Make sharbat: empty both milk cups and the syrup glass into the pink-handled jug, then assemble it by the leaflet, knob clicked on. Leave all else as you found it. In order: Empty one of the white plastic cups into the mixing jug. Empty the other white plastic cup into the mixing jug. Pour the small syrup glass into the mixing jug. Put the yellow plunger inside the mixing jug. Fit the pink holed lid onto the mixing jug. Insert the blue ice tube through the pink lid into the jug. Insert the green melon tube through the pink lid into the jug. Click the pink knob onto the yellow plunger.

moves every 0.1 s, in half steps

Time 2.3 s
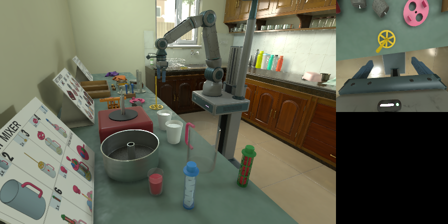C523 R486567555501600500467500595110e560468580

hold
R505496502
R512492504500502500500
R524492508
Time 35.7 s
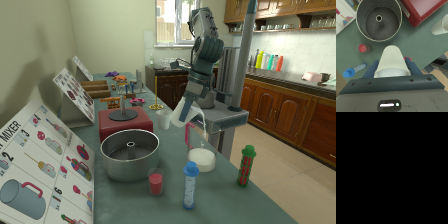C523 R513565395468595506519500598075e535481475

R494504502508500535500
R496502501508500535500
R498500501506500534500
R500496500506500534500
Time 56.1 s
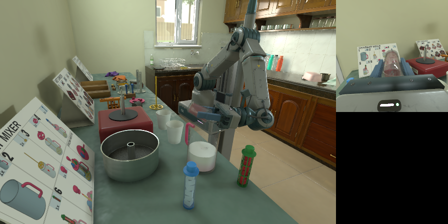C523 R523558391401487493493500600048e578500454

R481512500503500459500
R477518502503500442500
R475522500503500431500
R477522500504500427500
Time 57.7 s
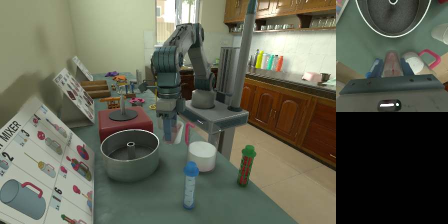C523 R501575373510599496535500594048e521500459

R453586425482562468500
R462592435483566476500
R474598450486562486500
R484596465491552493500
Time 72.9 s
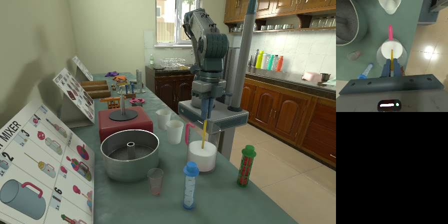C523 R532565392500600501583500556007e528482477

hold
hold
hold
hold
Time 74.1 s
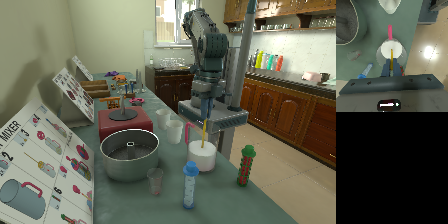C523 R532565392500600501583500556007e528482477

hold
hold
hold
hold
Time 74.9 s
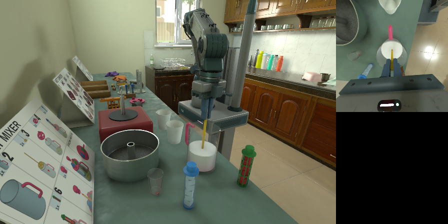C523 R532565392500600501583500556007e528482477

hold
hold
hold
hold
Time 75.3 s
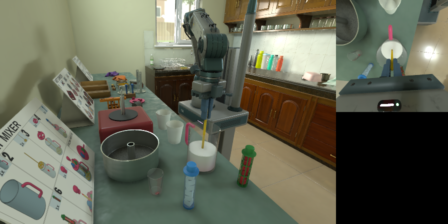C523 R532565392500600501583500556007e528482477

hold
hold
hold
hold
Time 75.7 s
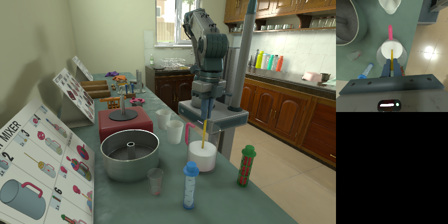C523 R532565392500600501583500556007e528482477

hold
hold
hold
hold
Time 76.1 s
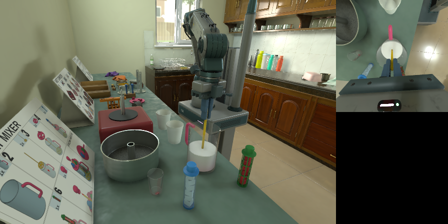C523 R532565392500600501583500556007e528482477

hold
hold
hold
R500500500500500500540
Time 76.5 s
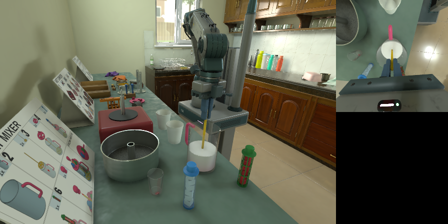C523 R532565392500600501583500556007e528482477

R500500500500500500540
R500500500500500500534
hold
R499494503
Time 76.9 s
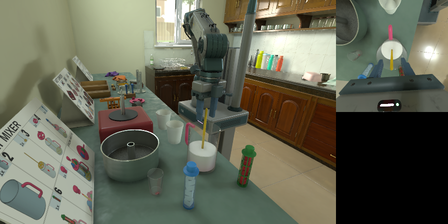C523 R532565392500600501583500556050e528482476

R499484503
R494474513500502500500
R485466529
R470470555502506499500
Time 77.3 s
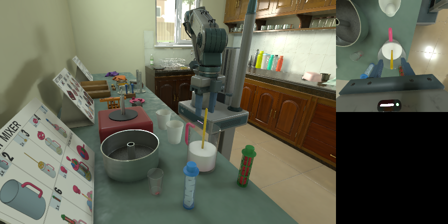C523 R531560394500600501583500555050e529480480

R458482580502508499500
R448496599503510501500
R443504609503510501500
R440510612503512501540
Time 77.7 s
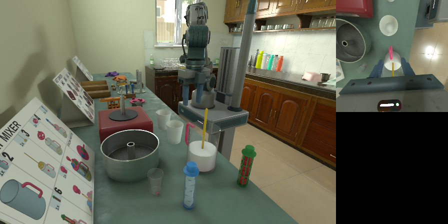C523 R522558411499600502586500550050e533472496

R440514614503514501540
R440516614503514501540
R440518614504514501540
R440518614504514501540
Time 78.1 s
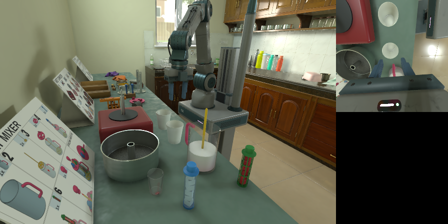C523 R508562437499600503591499541053e540467509

R440518614503516501540
R442516613503518501527
R443518615504518501500
R442520613504520501500
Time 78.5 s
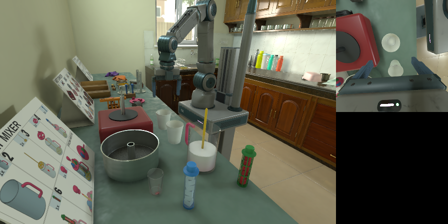C523 R495565461499600505596499529110e546465517

R443520615503524501500
R445520615503528501500
R447520614503532501500
R447524614503536501500
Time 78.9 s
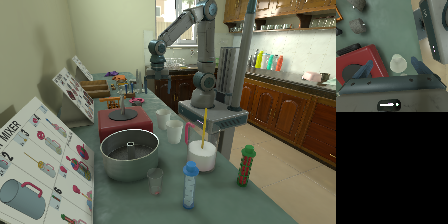C523 R483570485500600506600499510110e547465521

R447526616501540502500
R449526615500542500500
R449526613498540501500
R446528612499536503500
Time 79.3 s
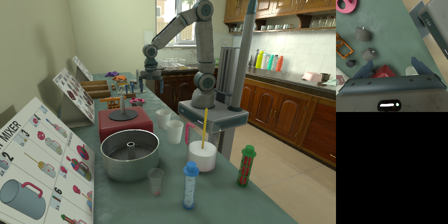C523 R472575509502600505598499480110e541465522

R446528612499530503500
R444528613498526501500e441512525
R442528612498522501500
R442528613499520503500
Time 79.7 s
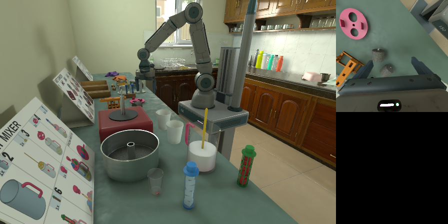C523 R461581532502600503592499461110e529468527

R444528611499518503500
R443528609499516503500
R441530610499514503500
R443532605499512503500
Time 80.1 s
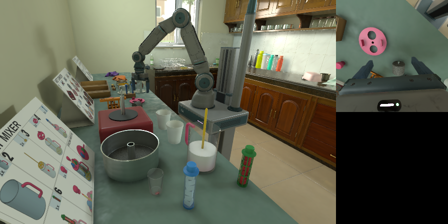C523 R448587555501600501587500450110e514474535

R450532594499510503500
R462530573499508503500
R474522547499506503500
R485514524e485514522
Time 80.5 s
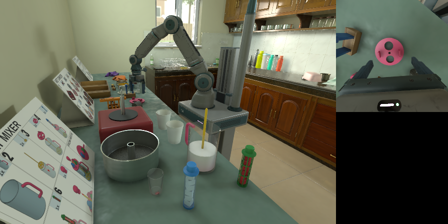C523 R440594571500600500584500445110e504481542

R493506509
R497502503
hold
hold
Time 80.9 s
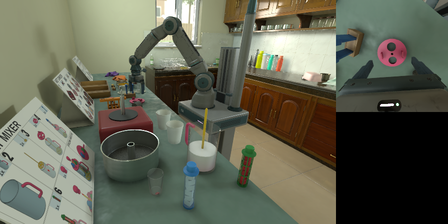C523 R439594572500600500583500445110e503482544

hold
hold
hold
hold
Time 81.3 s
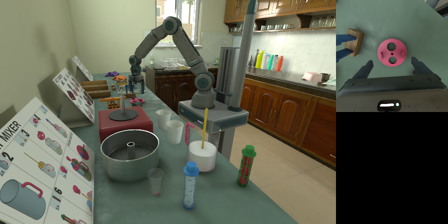C523 R439594572500600500583500445110e503482544

hold
hold
hold
hold
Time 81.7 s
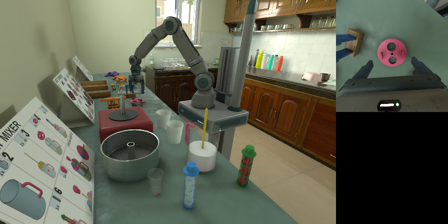C523 R439594572500600500583500445110e503482544

hold
hold
hold
hold
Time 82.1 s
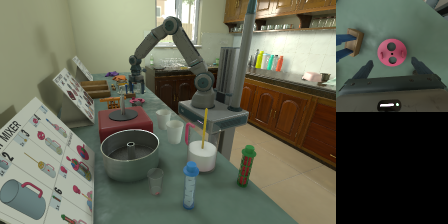C523 R439594572500600500583500445110e503482544

hold
hold
hold
hold
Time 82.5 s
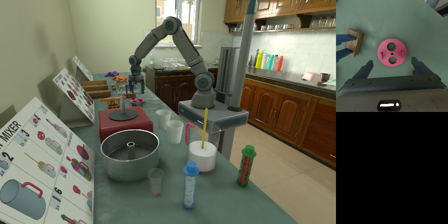C523 R439594572500600500583500445110e503482544

hold
hold
hold
hold
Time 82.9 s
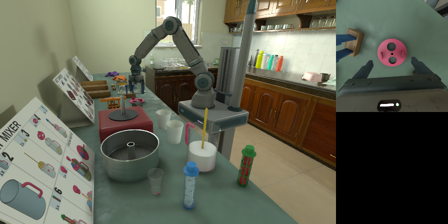C523 R439594572500600500583500445110e503482544

hold
hold
hold
hold
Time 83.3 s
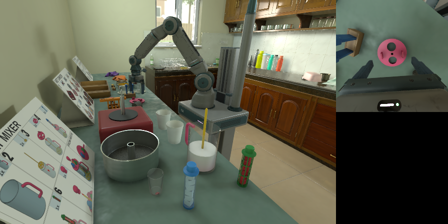C523 R439594572500600500583500445110e503482544

hold
R500516500
R500536500
R500558500
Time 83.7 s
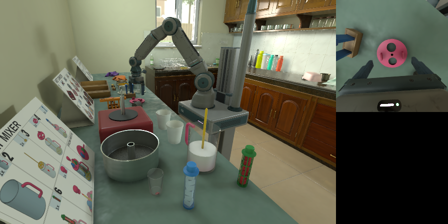C523 R439598572500600500583500445110e501483545

R500566500
R500554500
R500532500
R500514500
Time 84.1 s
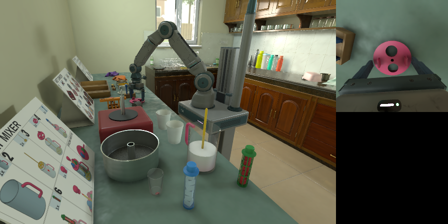C523 R439609572500600500583500445110e496488546

hold
hold
R500498500500500500460
R500498500500500500460
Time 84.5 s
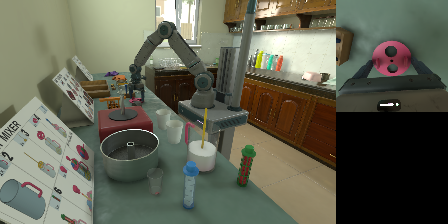C523 R439609572500600500583500445104e496488547

R500500500500500500460
R500500500500500500490
R500502500500500500490
R500502500500500500490
